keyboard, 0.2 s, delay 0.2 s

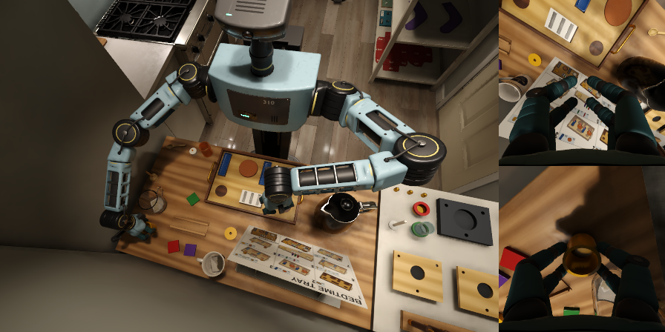R -540 989 145, 0 100 0, -71 0 71, 41, tips 19 -29 131, 19 28 131, -19 28 131, -19 -28 131. L 22 755 180, 0 100 0, 96 0 26, 13, tips 19 15 131, 19 -14 131, -19 -14 131, -19 14 131. Base. Camera 1035, -8 92 39, 100 9 0

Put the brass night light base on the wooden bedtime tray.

R> x19 thumb 0 7 -2 index 0 -13 -4 middle 0 -12 -3 ring 0 12 -4
